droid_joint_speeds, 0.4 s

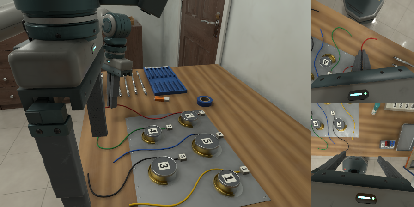R joints 114 25 -91 96 -67 97 -107, 569 -78 1021, 0 0 -100, 0 -100 0, 128. L joints 114 58 -115 106 111 -84 -95, 537 352 863, -14 -10 -99, -67 75 1, 4. Torso joints 550. Camera 638 -288 1228, 7 86 -50, 100 -8 1

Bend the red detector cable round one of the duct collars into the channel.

[0.00, 0.00, 0.00, 0.00, 0.00, 0.00, 0.00, 0.00, 0.02, 0.09, 0.00, -0.11, 0.29, -0.19, -0.46, 0.96, -0.002]
